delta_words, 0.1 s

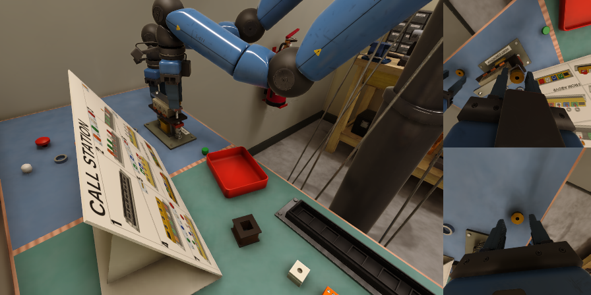R -220 396 835, -1 100 0, 32 0 95, 50. L -119 299 621, 0 100 0, -3 0 -100, 38. Base. Camera 440, 3 60 80, 100 -5 0

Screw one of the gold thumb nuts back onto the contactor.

L right 0 ccw 26 B500500500
